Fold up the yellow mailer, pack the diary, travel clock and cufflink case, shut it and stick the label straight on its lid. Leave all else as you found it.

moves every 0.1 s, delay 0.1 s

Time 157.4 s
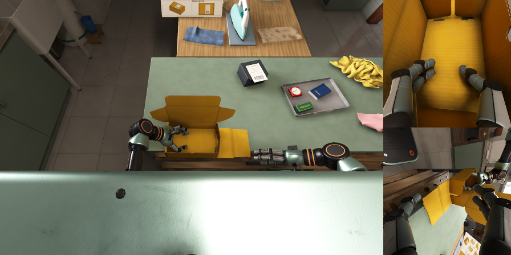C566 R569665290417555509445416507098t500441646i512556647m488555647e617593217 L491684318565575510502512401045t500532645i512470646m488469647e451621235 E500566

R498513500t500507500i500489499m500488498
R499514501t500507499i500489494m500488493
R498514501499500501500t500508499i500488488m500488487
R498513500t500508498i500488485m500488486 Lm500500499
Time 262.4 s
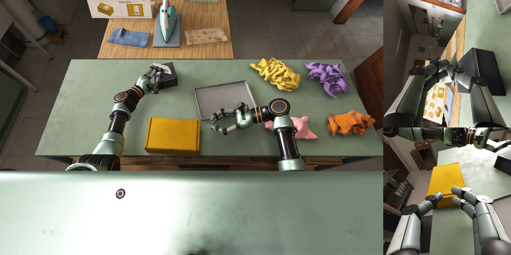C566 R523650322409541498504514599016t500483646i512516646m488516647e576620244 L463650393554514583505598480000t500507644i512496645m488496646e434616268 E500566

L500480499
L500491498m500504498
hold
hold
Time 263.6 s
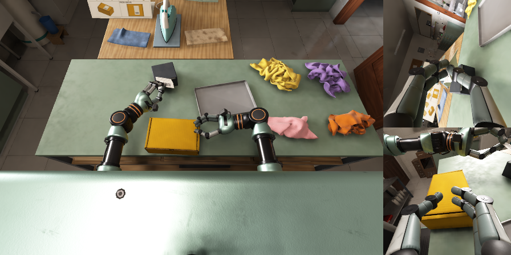C566 R505655321404529500504514599016t500483646i512516646m488516647e562622243 L468647363558512581518595474000t500507644i512496645m488495646e435622241 E500566

R492502499 L510503445497502493500
R497500499 L511503444497502492500
R500499499 L510503444497502492500
L510503445497502493500
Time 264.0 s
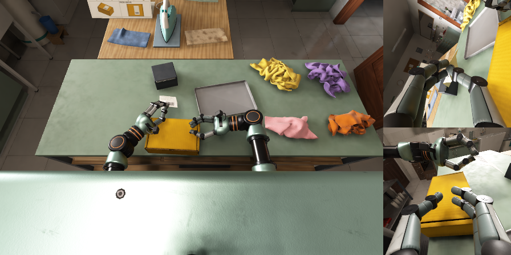C566 R502656320404528501505514599016t500483646i512516646m488516647e558622242 L473649336561509579529590467000t500507644i512496645m488495646e436619215 E500566

L510504447497502493500
L509504450498502494500
L507502458498502495500
L507504466497502495500
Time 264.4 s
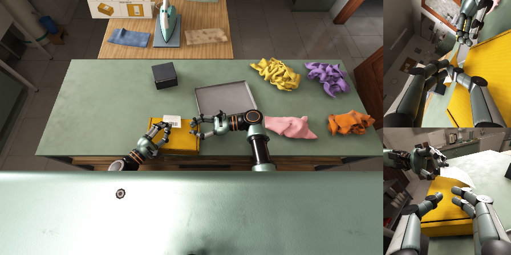C566 R502656321404528501505514599016t500483646i512516646m488516647e558622243 L476651315564507577535586463000t500507644i512496645m488495646e439612199 E500566

L509513478495501497500
L511521490493500499500
L508523496493500499500
L504520497495501500500
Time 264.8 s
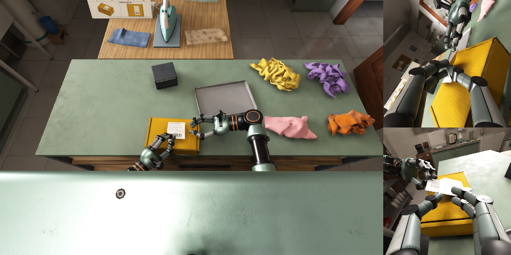C566 R502656321404528501505514599016t500483646i512516646m488516647e558622243 L480659309564512576538581455000t500507644i512496645m488495646e443610197 E500566

L500511498497501500500
L499503499
hold
L500499499t500496499i500502500m500503499
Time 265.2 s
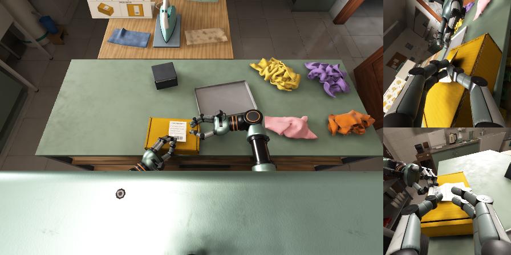C566 R502656321404528501505514599016t500483646i512516646m488516647e558622243 L480662308565514575538580453000t500507644i512496645m488495646e442611198 E500566

hold
hold
R492503500 Lt500496498
R483506500
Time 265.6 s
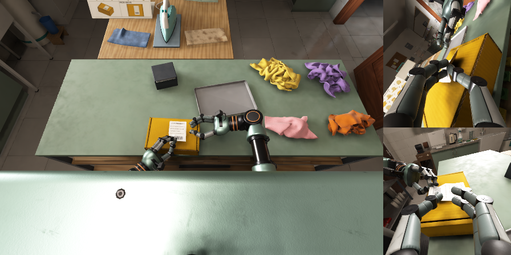C566 R500657321404528501505514599016t500483646i512516646m488516647e557622243 L480661308565514575538580453000t500507645i512495646m488495646e442611197 E500566

R476509500
R472510500
R474509501
R480508500
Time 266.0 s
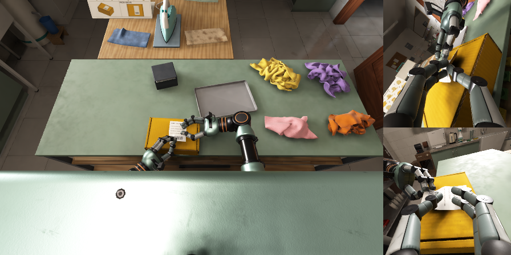C566 R490661321404528501505514599016t500483646i512516646m488516647e549621245 L480661308565514575538580453000t500507645i512495646m488495646e443611197 E500566

R490508500
R498508500
R500508499
R501509498
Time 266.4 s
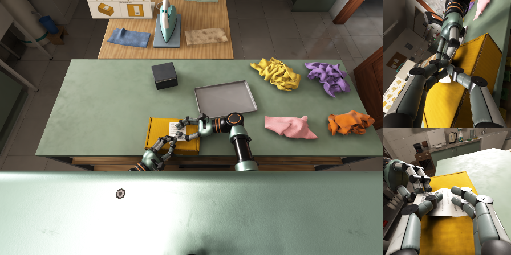C566 R486664322404527501505514599015t500483646i512516646m488515646e547621247 L480662308565514575538580453000t500507645i512495646m488495646e442611198 E500566

R501507498 Lt500495498i500504498
R501507498
R501507498499500499500m500503501
Rt500500499m500504501 Lt500496498i500503498m500502499
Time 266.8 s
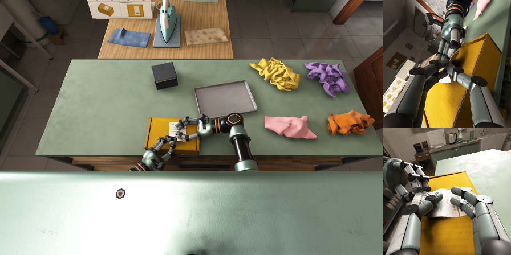C566 R486665322404527501505512599014t500483646i512516646m488513645e547621248 L480662308565514575538580453000t500507645i512495646m488495646e442611198 E500566

Rm500505502 L500498501t500499500i500501500m500501500
Rt500499499m500506502 L499497501t500501500i500499500m500499500
Rt500499500m500507503 L499497501t500503500i500498500m500498500
L499497502t500504500i500497500m500496500
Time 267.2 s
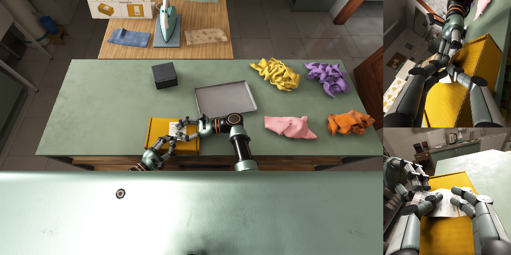C566 R486665322404527501505512599014t500483645i512516646m488513645e547621248 L480661309565514575538580453000t500509645i512494646m488495646e442611198 E500566

Rm500508503 L498497502t500504500i500495500m500495500
L498497501t500509500i500490500m500490500
Rm500509503 Lt500510500
Lt500509499
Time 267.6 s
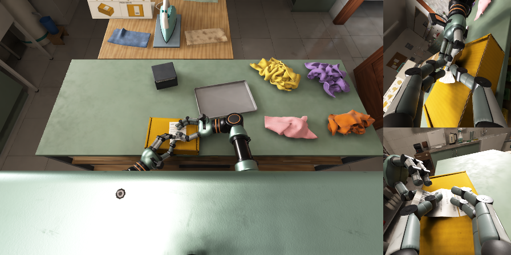C566 R486665322404527501505512599015t500483645i512516646m488513646e547621248 L480660309565514575538580453014t500517645i512486646m488486646e442611198 E500566

Rm500510503 Lt500506499
L500500500t500505500
Rm500511503 Lm500499500
Rm500512503 Lt500501501
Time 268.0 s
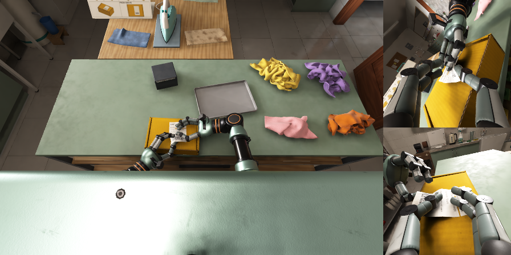C566 R486665322404527501505512599015t500483645i512516646m488513646e547621248 L480660309565514575538580453022t500522645i512483646m488484646e442611198 E500566

hold
Lt500499501
Rm500512504 L500500502t500496500
Rm500513504 L500501503t500495500
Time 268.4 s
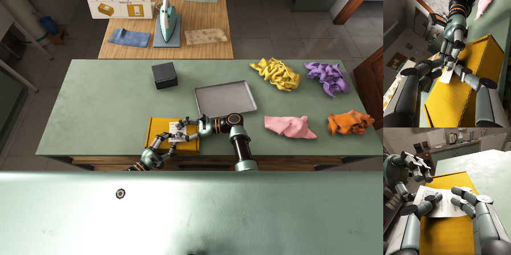C566 R486665322404527501504512599015t500483645i512516646m488514646e547621248 L480660310565514575538580453022t500522646i512483646m488483646e441611198 E500566

hold
Rm500513504 L500500501
hold
Rm500514504
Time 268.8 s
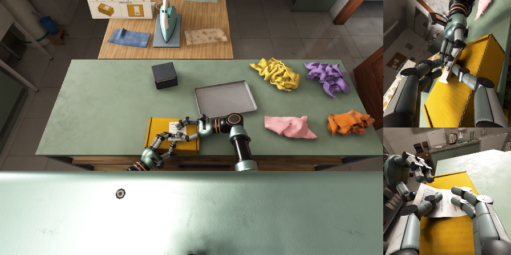C566 R486664322404526501504512599015t500483645i512516646m488515646e547621248 L480660310565514575538580453018t500518645i512483646m488483646e442611198 E500566

R501507499
L499500499
Rm500514504 L498500498
L498500497
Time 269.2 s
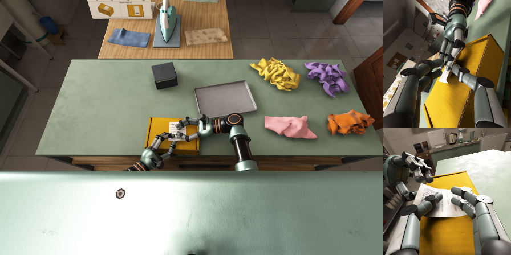C566 R486664322404526501504512599016t500483645i512516646m488515646e547621248 L479660309565514575538580453018t500518645i512483646m488483646e441611198 E500566

Rm500515504 L498500497
L498500496
L497500495
L497500494
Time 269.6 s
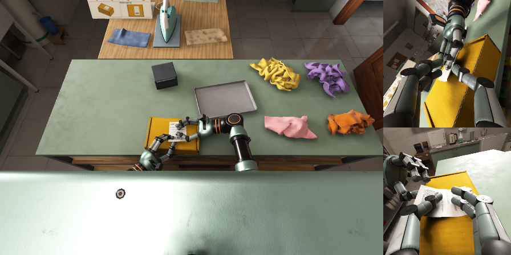C566 R487664322404526501504512599016t500483645i512516646m488515647e547621248 L478660307565514575538580453018t500518645i512483646m488483646e440610196 E500566

L496500492
L495500489
L493500485
Rm500515503 L492500483
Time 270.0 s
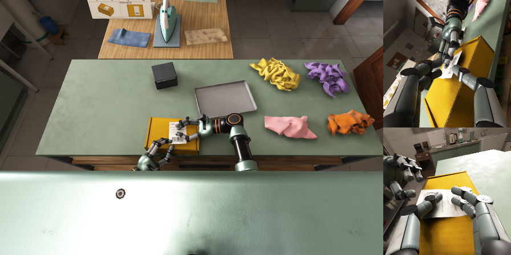C566 R487664322404526501504512599016t500483645i512516646m488515647e547621248 L476660302565514575538580453018t500518645i512483646m488483646e438607193 E500566

L493500487
Rm500516503 L497500495
hold
Rm500515504
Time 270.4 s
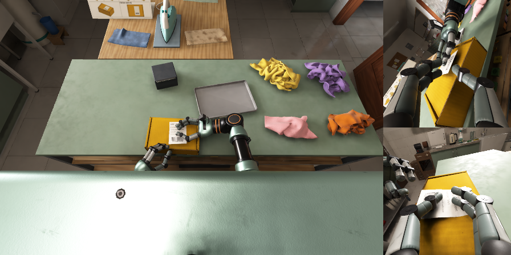C566 R487664322404526501504512599016t500483645i512516646m488516646e547621248 L474660298565514575538580453018t500518645i512483646m488483646e436605190 E500566

hold
hold
hold
L500501502
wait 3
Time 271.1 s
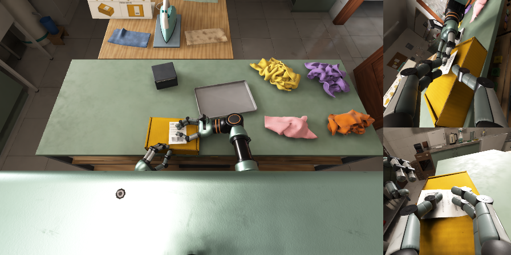C566 R487664322404526501504512599016t500483645i512516646m488516646e547621248 L475660298565513575538580453018t500518645i512483646m488483646e436605191 E500566

L506501503501502510500
L512502505501505520500
L514502506502507523500
L513503506502508522500
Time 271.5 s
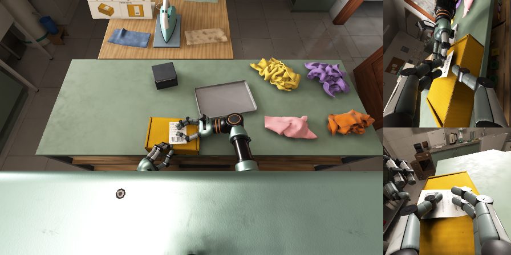C566 R487664322404526501504512599016t500483645i512516646m488516647e547621248 L479661299565527571515587453018t500518645i512483646m488483646e441605190 E500566

Rm500514504 L507504511500505514500
L501504517
L499503517
L499502514
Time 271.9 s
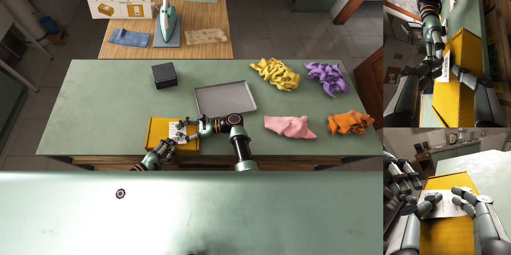C566 R486664322404526501504512599016t500483645i512516646m488516647e547621248 L480663305564535568502588453018t500518645i512483646m488483646e444608194 E500566

L499501511
L499500509t500496500i500504500m500504500
Lt500495500
Lt500495500i500505500m500504500
